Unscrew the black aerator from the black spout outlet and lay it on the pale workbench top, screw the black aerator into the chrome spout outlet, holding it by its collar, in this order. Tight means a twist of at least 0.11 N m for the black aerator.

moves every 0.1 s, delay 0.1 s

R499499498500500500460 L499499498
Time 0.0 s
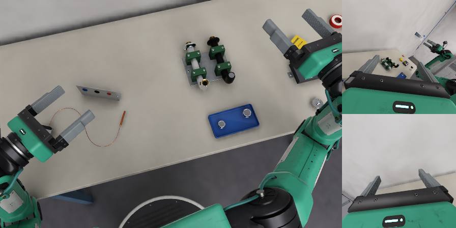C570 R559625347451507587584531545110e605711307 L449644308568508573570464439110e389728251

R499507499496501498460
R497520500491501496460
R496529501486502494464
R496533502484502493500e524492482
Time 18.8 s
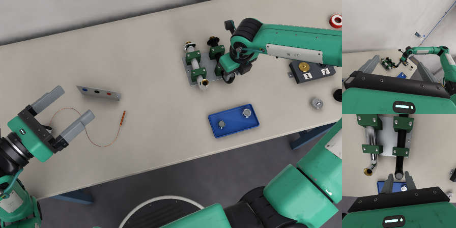C570 R548718362500600500595500532032e614618313 L449644308568508573570464439110e389728251

R500499499500553500500
R500499499500553500500e493492502
R500498498500553499500
R500498498500553499500
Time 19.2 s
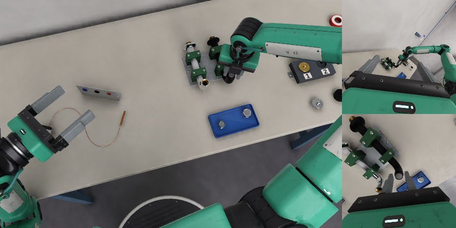C570 R549718362500600500588500453032e611614313 L449644308568508573570464439110e389728251

R499498499501552500500e490490503
R499499499501553500500
R500499498500548500500
R500498499500528500500
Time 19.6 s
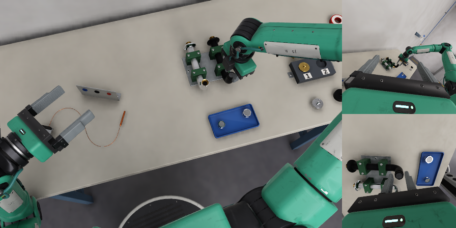C570 R548718362500600500528500404032e607609314 L449644308568508573570464439110e389728251

hold
R500499499500501500500
R500499498500500500481
hold
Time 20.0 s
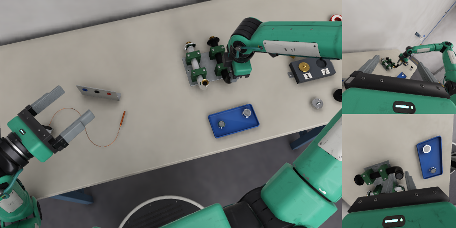C570 R548718362500600500513500401032e607608314 L449644308568508573570464439110e389728251

hold
R499499499
R499499499500495500500
R499499499500475500500
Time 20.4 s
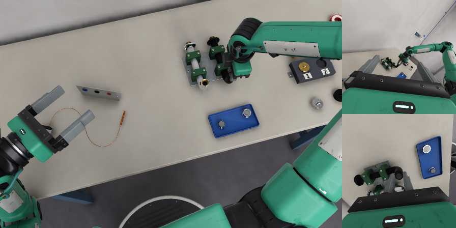C570 R549718362500600500514500401023e607608314 L449644308568508573570464439110e389728251

R499499499500456500500e509514501
R499499499500449500500
R499499498500447500500
R499499498500447500500
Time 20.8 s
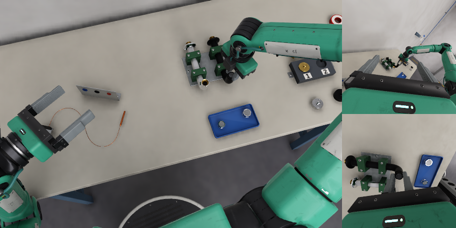C570 R549718363500600500571500429023e611614314 L449644308568508573570464439110e389728251

R499499498500447500500
R499499498500447500500
R499499498500447500500e506512501
R499499498500447500500
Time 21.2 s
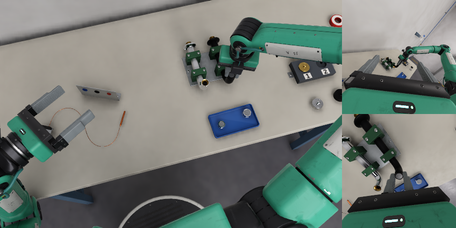C570 R548717363500600500600500502023e614618313 L449644308568508573570464439110e389728251

R500499498500447500500
R500499498500448500500
R500499498499448500500
R500499498499447500500
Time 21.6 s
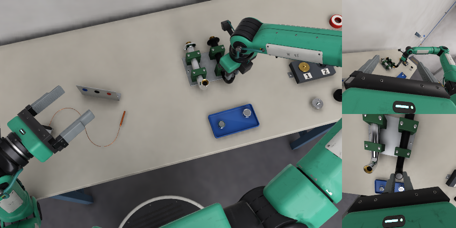C570 R548717363500600500568500573023e616621313 L449644308568508573570464439110e389728251

R500499498500447500500e503509501
R500499498500447500500
R500499498500447500500
R500499499500447500500
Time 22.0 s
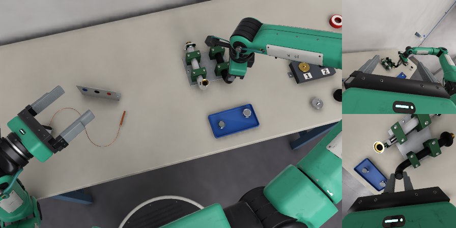C570 R548717362500600500494500600023e617624313 L449644308568508573570464439110e389728251

R500499499500447500500
R500499499500447500500e502507501
R500499499500447500500
R500499500500448500500
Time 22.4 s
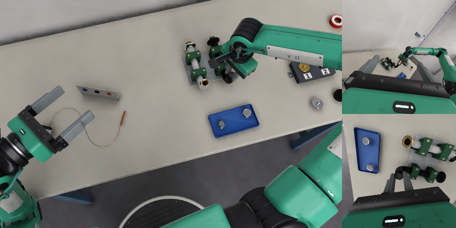C570 R548717362500600500423500564023e618626312 L449644308568508573570464439110e389728251

R500499500500448500500
R499499500500447500500
R499499500500447500500e500504502
R499499500500447500500
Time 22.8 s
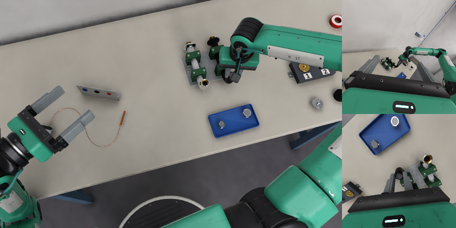C570 R549717362500600499401500490023e619628313 L449644308568508573570464439110e389728251

R499499500501452501500
R498499500501472501500
R498499500500491500500
hold
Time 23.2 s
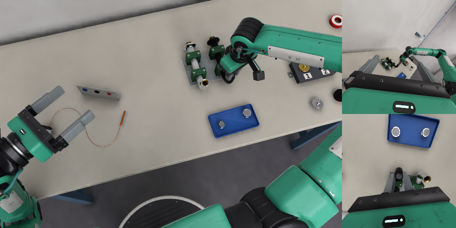C570 R549717362500600500421500439023e619628313 L449644308568508573570464439110e389728251

hold
R499499499500500500500
hold
hold
hold
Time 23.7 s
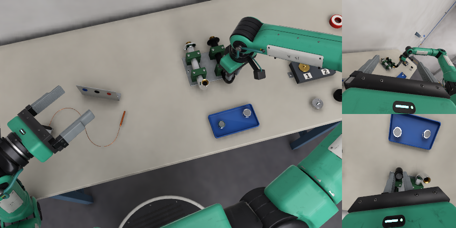C570 R549717362501600499422500438023e619628313 L449644308568508573570464439110e389728251

R500499499500500500500
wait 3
R499499499500500500510
hold
R499499498500501500500
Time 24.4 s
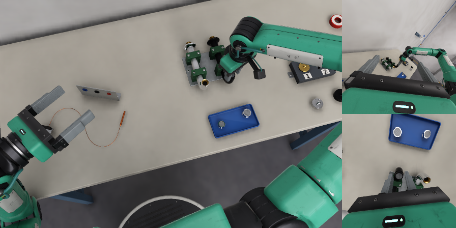C570 R549717362501600499422500438033e619628313 L449644308568508573570464439110e389728251

R499499499501517501500
R499499499502539501500
R499499499501550500500
R499498499500552500500e497497502
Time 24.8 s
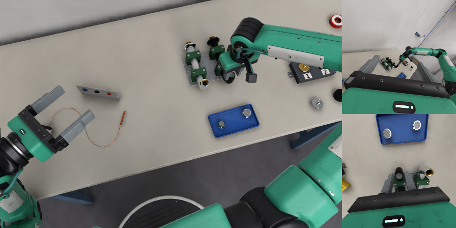C570 R549718362500600500402500482033e619627313 L449644308568508573570464439110e389728251

R499498499500553500500
R500499499500553500500
R500499498500553499500e497496502
R499499499500553499500
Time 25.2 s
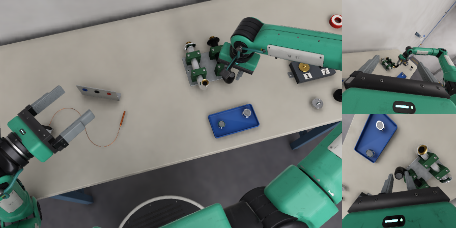C570 R549717362500600500419500558033e618625313 L449644308568508573570464439110e389728251

R499499499500553500500
R499498499500553500500
R500498498500553500500e497496501
R500499498501552500500
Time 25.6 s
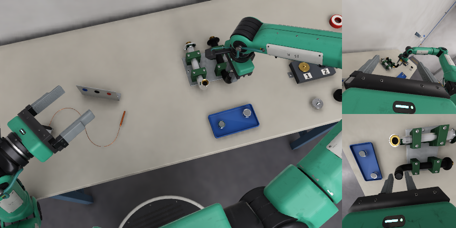C570 R548717362500600499486501599033e617623313 L449644308568508573570464439110e389728251

R500500499501552500500
R499498499500553500500e495495503
R500498498500553500500
R500499498500553500500
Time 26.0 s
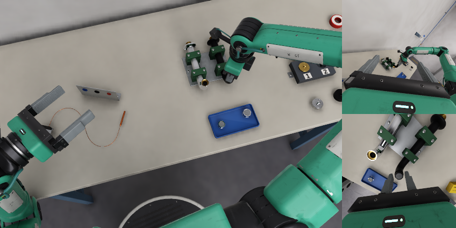C570 R548717362500600500562500579033e616621313 L449644308568508573570464439110e389728250

R500499499500553500500
R500499499500553499500e493493503
R500499499500553499500
R500499499500552500500
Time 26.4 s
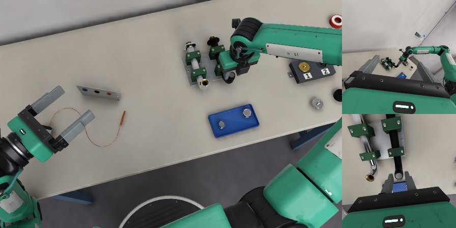C570 R548718362500600500600500509033e613617313 L449644308568508573570464439110e389728251

R499498499500552500500
R500498498500553500500
R500499499500553500500e492491502
R500499499500553499500
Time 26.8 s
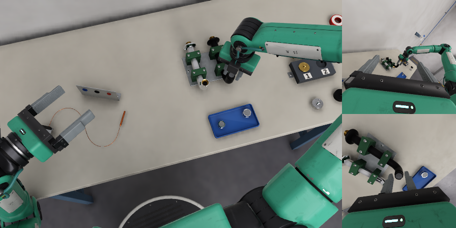C570 R548718362500600500576500435033e611613313 L449644308568508573570464439110e389728251

R500499499500553499500
R500498498500552500500e489489503
R499498498500537500500
R500499499500515500500
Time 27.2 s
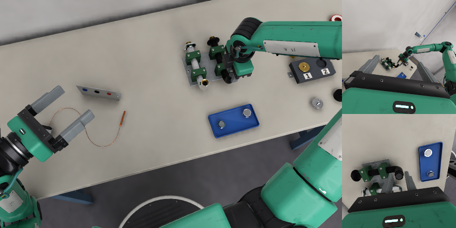C570 R548717362500600500515500401033e606608314 L449644308568508573570464439110e389728251

R500500499
R500499498500500500481
hold
hold
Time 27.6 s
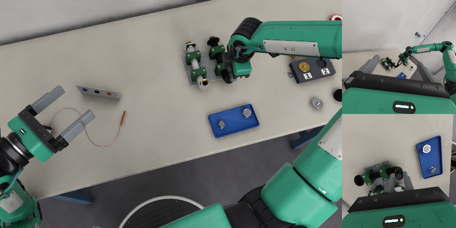C570 R549718362500600500512500401021e606608314 L449644308568508573570464439110e389728251

hold
R499499499500499500500
R499499499500484500500
R499498499500462500490
R499498499500450500500
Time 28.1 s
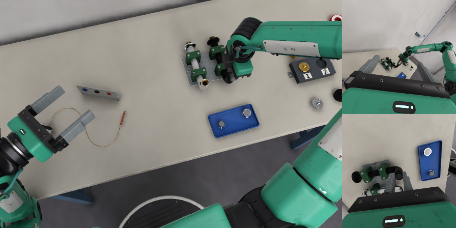C570 R549718362500600500539500408021e608609314 L449644308568508573570464439110e389728251

R499498498501448500500e510515500
R499498498501447500500
R499498498500447500500
R499498498500447500500
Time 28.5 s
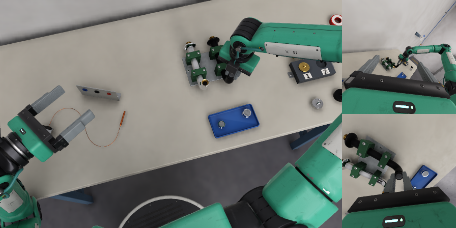C570 R548718363500600500593500464021e612615314 L449644308568508573570464439110e389728251

R499498498500447501500
R499498498499447501500
R499498498500447500500e505511501
R500498498500448500500
